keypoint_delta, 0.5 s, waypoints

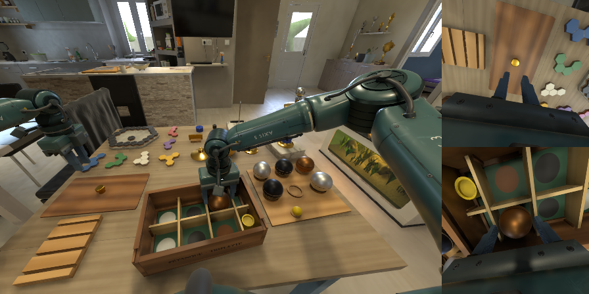R -6 414 311, 0 100 0, -97 0 -23, 77. L -464 334 384, -1 100 0, -10 0 100, 26. Base. Camera 486, 0 57 82, 100 0 0

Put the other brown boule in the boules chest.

R511454506499500505502500495 L500500500 B500500500
